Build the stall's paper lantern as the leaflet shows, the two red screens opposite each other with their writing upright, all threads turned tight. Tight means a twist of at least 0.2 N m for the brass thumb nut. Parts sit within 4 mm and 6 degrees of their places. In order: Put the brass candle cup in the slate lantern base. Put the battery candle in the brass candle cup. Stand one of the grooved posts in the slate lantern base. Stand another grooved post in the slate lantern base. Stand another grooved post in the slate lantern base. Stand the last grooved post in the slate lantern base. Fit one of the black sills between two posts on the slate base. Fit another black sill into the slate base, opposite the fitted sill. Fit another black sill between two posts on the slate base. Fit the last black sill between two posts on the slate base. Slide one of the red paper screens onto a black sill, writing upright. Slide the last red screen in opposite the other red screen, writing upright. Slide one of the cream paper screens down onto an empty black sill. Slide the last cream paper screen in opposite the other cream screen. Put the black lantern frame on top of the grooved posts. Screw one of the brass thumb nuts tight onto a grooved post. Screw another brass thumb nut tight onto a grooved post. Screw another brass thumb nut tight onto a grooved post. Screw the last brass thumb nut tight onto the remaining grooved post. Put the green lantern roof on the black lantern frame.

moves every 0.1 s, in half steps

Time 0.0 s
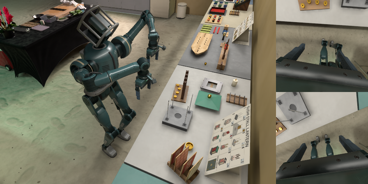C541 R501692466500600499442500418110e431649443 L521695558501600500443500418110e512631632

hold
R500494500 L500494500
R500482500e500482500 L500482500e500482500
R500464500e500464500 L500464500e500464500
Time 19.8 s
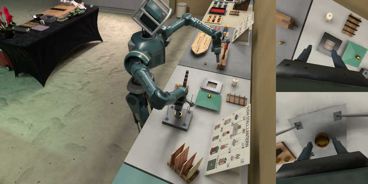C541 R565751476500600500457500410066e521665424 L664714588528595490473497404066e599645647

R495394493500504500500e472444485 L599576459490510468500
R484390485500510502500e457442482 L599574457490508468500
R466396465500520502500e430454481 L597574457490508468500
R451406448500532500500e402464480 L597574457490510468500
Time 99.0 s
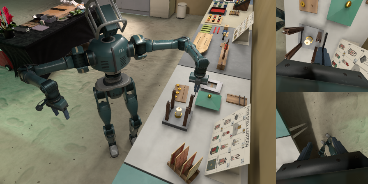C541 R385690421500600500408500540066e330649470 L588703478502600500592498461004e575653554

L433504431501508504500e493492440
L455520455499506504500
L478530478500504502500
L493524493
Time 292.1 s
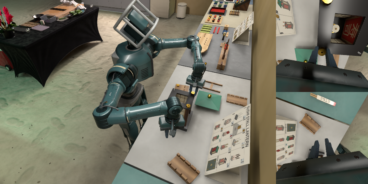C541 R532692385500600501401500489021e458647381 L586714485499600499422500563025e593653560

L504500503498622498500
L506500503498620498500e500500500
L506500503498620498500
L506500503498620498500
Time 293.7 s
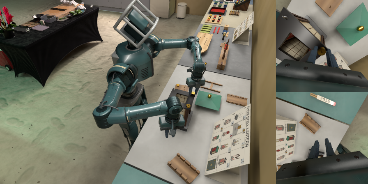C541 R532691385500600501401500489021e458647381 L587714485500600499599500514030e593655560

L500500500500500500500
L500500500500492500500
L500500500500452500500e500494502
L500500500500406500500
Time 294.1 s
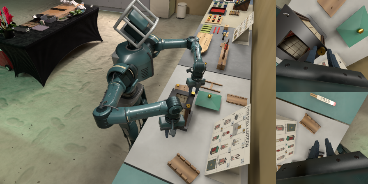C541 R532691385500600501401500489021e458647381 L587714485500600499596500528035e593655560

L500500500502384502500
L500500500500380502500e500492502
L500500500500378500500
L500498500502378500500
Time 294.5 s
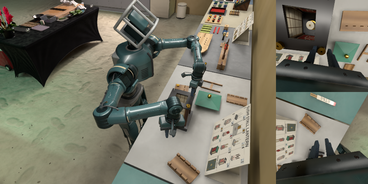C541 R532691385500600501401500489021e458647381 L587714485500600498541502591035e593654561

L498500500502380500500
L500500500500380500500
L500500500500378500500e500492502
L500500500500378502500
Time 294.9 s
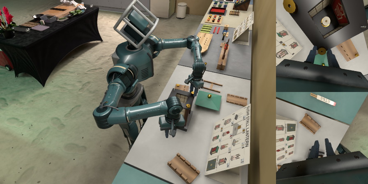C541 R532691385500600501401500489021e458647381 L587714485500600499455501589035e593653560

L500500500500378502500
L500500500502380502500
L500500500502380500500e499490496
L500500500502378500500
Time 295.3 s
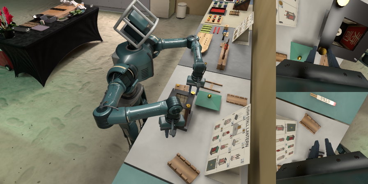C541 R532692385500600501401500489021e458647381 L587714485500600499402500522035e592653560

L500500500500378500500
L500500500500378500500
L500500500500380502500e500496500
L500500500500380502500
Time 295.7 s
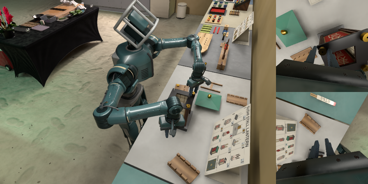C541 R532691385500600501401500489021e458647381 L587714485500600499415499447035e592652560

L500500500500380500500
L500502500502378500500e499490496
L500500500502378502500
L500500500500378500500
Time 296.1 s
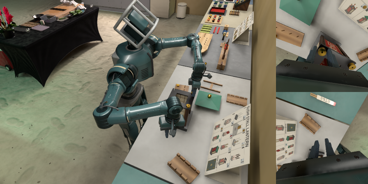C541 R532691385500600501401500489021e458647381 L587714485500600499487499401035e592650560

L500500500500380500500
L500500500500380500500e500494502
L500500500500378500500
L500500500500388500465
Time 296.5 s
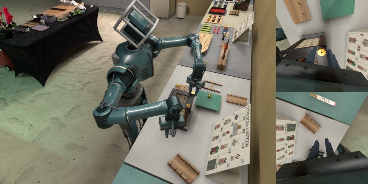C541 R532691385500600501401500489021e458647381 L587714485500600499576499435035e592649560

L500500500500428502500
L500500500500472502500
hold
L502500500500508498500e498490498
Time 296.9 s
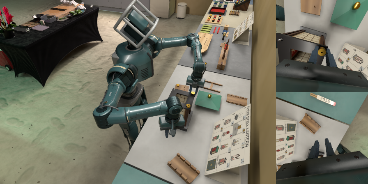C541 R532691385500600501401500489021e458647381 L587714485499600499593500463025e592650560

L502500500500550498500e500496502
L502500500500594500500
L502500500498616500500e500504498
L500500500498620500500
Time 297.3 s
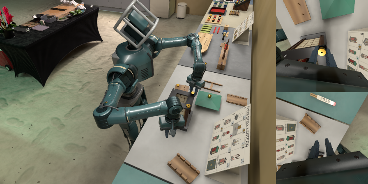C541 R532691385500600501401500489021e458647381 L587714485499600499558499419025e592650560

L500500500498620498500
L500500500498622498500
L500500502498622500500e500502500
L500500502498622500500
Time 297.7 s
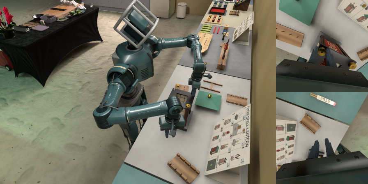C541 R532692385500600501401500489021e458647381 L587714485500600499474499403025e592651560

L500500502498622500500
L500500502500622500500e500502500
L501500504500620500500
L501500504500620500500
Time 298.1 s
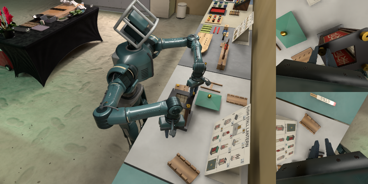C541 R532692385500600501401500489021e458647381 L587714484500600499409499459025e592652560

L501500504498620500500e501506506
L501500504498622500500
L503500505500622498500e500500500
L503500505500622498500
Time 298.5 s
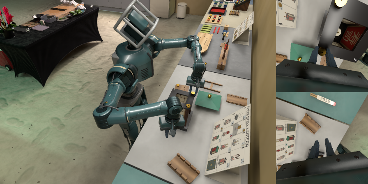C541 R532691385500600501401500489021e458647381 L586714485499600498411500545025e593653560

L503500505500622498500
L504500503498620498500e500502500
L506500503498620498500
L506500503498620498500e500496502
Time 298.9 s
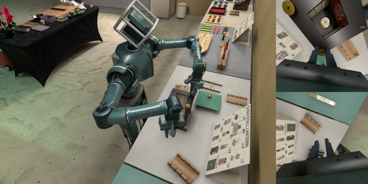C541 R532691385500600501401500489021e458647381 L586714485499600499478501598025e593654560

L506500503498622498500
L506500501498622498500
L506500501496620497500e500500502
L504500501496620499500
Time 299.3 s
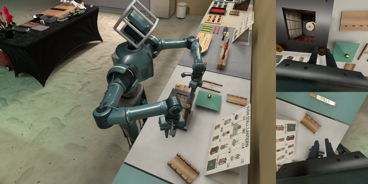C541 R532691385500600501401500489021e458647381 L586714485499600499562501578025e593654560

L504500501498620500500
L504500501498614500500e500500500
L504500499498572500500
L504500499498526500500
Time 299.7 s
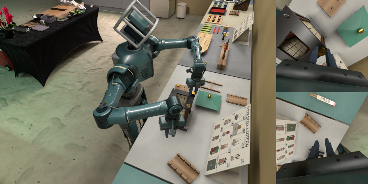C541 R532691385500600501401500489021e458647381 L586714485500600499599500516025e593654560

hold
hold
L502498498498500500510
hold
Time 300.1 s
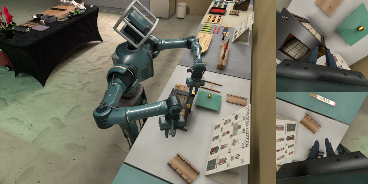C541 R532691385500600501401500489021e458647381 L587714485500600499599500513028e593654560

L502500500
hold
L500500500500490500500
L498500500500450500500
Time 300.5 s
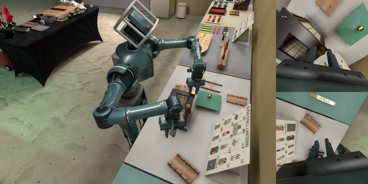C541 R532691385500600501401500489021e458647381 L587714485500600499599500516035e593654561

L500502500500406500500
L500502500502384502500
L500500500502380502500e500496500
L500500500500380500500
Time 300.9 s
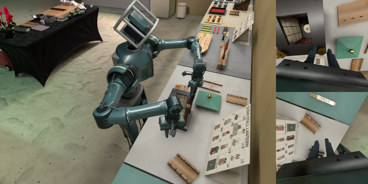C541 R532691385500600501401500489021e458647381 L587714485499600499560501580035e593655560

L500500500500378500500
L500500500500378500500e500496500
L500500500502378500500
L498500498502380502500
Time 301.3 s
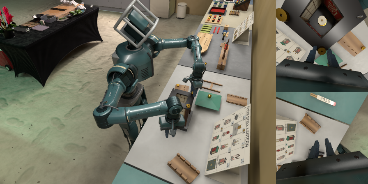C541 R532691385500600501401500489021e458647381 L587714485500600499476501597035e593654560

L500500500500380502500e500496502
L500500500500380500500
L500500500502378500500
L500500500502380502500e500496500
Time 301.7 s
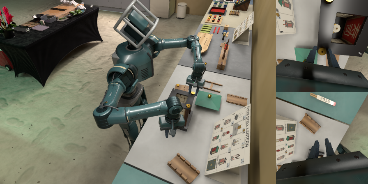C541 R532691385500600501401500489021e458647381 L587714485500600499410500543035e593654560

L500500500500380500500
L500500500500378500500e500494502
L500500500500378502500
L500498500502380502500e500494502
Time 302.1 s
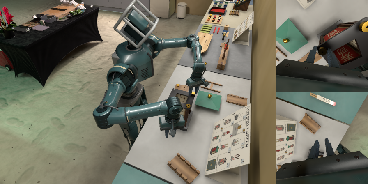C541 R532692385500600501401500489021e458647381 L587714485500600498410499457035e593653560

L500500500502380500500
L500500500500380500500
L500500500500378500500e499490504
L500500500500378502500
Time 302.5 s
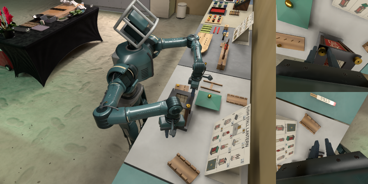C541 R532691385500600501401500489021e458647381 L587714485500600499476499403035e592651560

L500500500500378500500
L500500500502378500500
L500500500502380500500e499490496
L500500500500380502500
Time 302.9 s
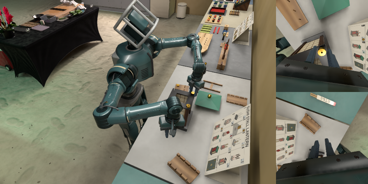C541 R532691385500600501401500489021e458647381 L587714485500600499560500420035e592650560

L500500500500388500465
L500500500500428500500
L500500500500472500500
hold
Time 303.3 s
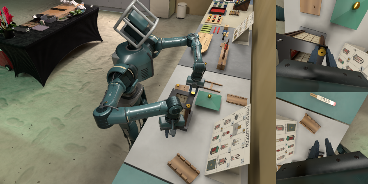C541 R532691385500600501401500489021e458647381 L587714485500600499593500463025e592650560

L502500498500508500500
L502500498498550500500
L502500498498594500500e500500500
L502500500498618500500
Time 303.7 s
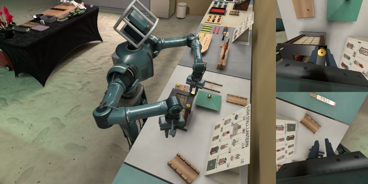C541 R532691385500600501401500489021e458647381 L587714485499600499575500434025e592650560

L500500500498622500500
L500500500498620498500e500502500
L500500500498622498500
L500500500498622500500
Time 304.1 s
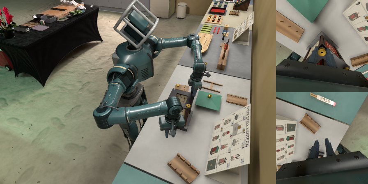C541 R532692385500600501401500489021e458647381 L587714485500600499496499400025e592651560

L500500502498622500500
L500500502498620500500e500502500
L500500502498620500500
L502500502500620500500
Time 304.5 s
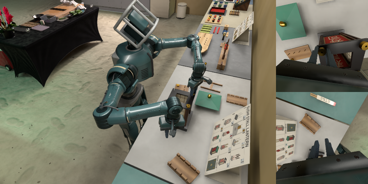C541 R532691385500600501401500489021e458647381 L587714485500600499420499440025e592652560

L501500504500622500500e500500500
L501500504500622500500
L501500504500622500500
L503500505498620500500
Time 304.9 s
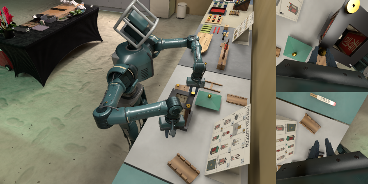C541 R532691385500600501401500489021e458647381 L586714484499600499403500524025e593653560

L503500505498620498500e500498502
L503500505500620498500
L504500503500620498500
L506500503498622498500e500502500
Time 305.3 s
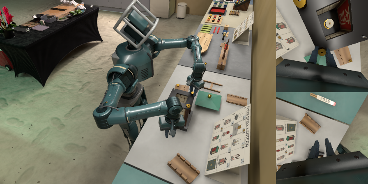C541 R532691385500600501401500489021e458647381 L586714485499600499457501590025e593654560

L506500503498622498500
L506500503498622498500
L506500501498620498500e500502500
L506500501498620498500
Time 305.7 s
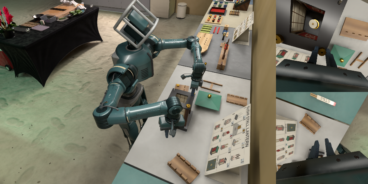C541 R532691385500600501401500489021e458647381 L586714485499600500544501590025e593655560

L504500501496620497500
L504500501496620499500e500498502
L504500501498614500500
L504500499500572500500
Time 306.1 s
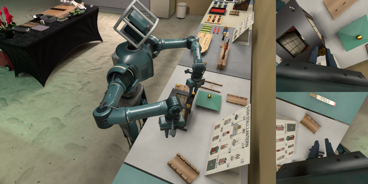C541 R532691385500600501401500489021e458647381 L586714485500600499597501526025e593655560

L504500499500528500500
hold
hold
L502500498498498500510
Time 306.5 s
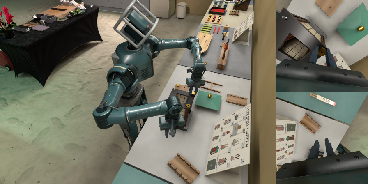C541 R532691385500600501401500489021e458647381 L586714485500600499599501513025e593655560

hold
hold
hold
L500500500500492500500
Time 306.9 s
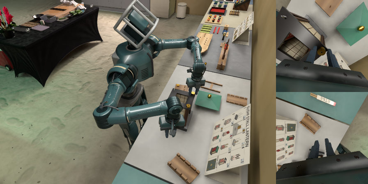C541 R532691385500600501401500489021e458647381 L587714485500600499599500514035e593655560

L500500500500450500500
L500500500502406500500
L500500500502384502500e500496500
L500500500500380502500
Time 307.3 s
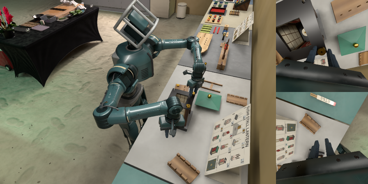C541 R532691385500600501401500489021e458647381 L587714485499600499576501565035e593655560

L500500502500380500500
L500500500502378500500e500492502
L500500500502378500500
L500500498500378500500
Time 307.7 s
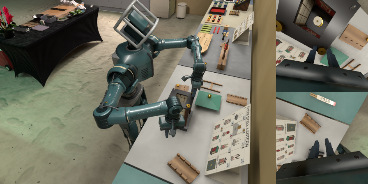C541 R532692385500600501401500489021e458647381 L587714485500600499498501600035e593654560

L500500500500380500500
L500500500500380500500e500496500
L500500500502380502500
L500500500502378502500
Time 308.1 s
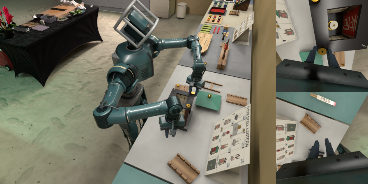C541 R532691385500600501401500489021e458647381 L587714485500600499421501562035e593654560

L500500500502378500500e500492502
L500500500500378500500
L500500500500380500500
L500500500500380502500
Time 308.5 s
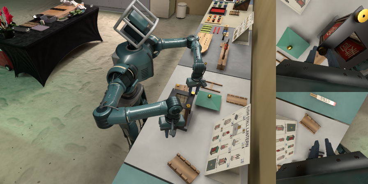C541 R532691385500600501401500489021e458647381 L587714485500600499402500478035e593653560

L500500500500380502500e500494502
L500500502502378500500
L500500500502378500500
L500500500500378500500e500494502
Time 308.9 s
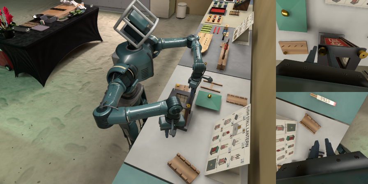C541 R532691385500600501401500489021e458647381 L587714485500600499456499410035e592652560

L500500500500380500500
L500500500500380502500
L500500500500380502500e500496502
L500500500500378500500
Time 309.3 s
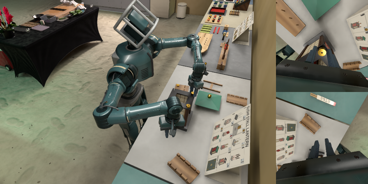C541 R532691385500600501401500489021e458647381 L587714485499600499541499409035e592651560

L500500500502380500500
L500500500500388500465e499492496
L500500500500428500500
L498498500500472500500
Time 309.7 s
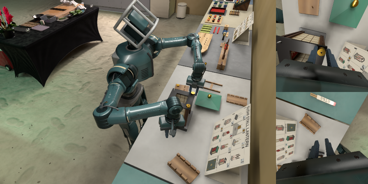C541 R532691385500600501401500489021e458647381 L587714485500600499592500461026e592650560

hold
L502500498500508500500
L502500498500550500500
L502500498498594500500e500506498
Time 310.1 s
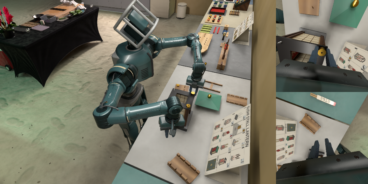C541 R532691385500600501401500489021e458647381 L587714485500600499587500450024e592650560

L500500498498618500500
L500500500498622500500e500502500
L500500500498620500500
L500500500498620498500
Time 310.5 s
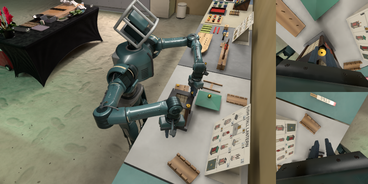C541 R532691385500600501401500489021e458647381 L587714485499600499518499402024e592651560

L500500500498620498500e500506498
L500500502498620500500
L500500502500622500500e500500500
L500500502500622500500
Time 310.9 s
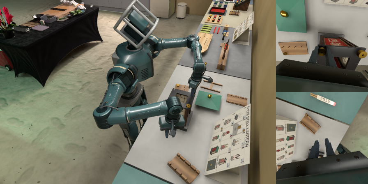C541 R532691385500600501401500489021e458647381 L587714485500600499436499423024e592652560

L499500504500620500500
L501500504498620500500e500500502
L501500504498622500500
L501500504500622498500
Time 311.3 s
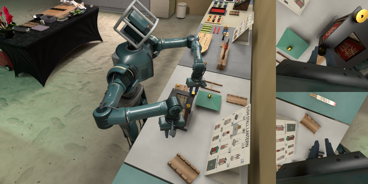C541 R532692385500600501401500489021e458647381 L586714485499600498400499501024e592653560

L503500505500620498500
L504500503500620498500e500498500
L504500503500620498500
L502500502500622498500
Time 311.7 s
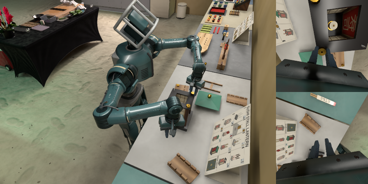C541 R532691385500600501401500489021e458647381 L586714485500600499436501577024e593653560

L502500500500624500500
L500500500498624500500e500500500
L498500500498622500500
L500500502500614498500
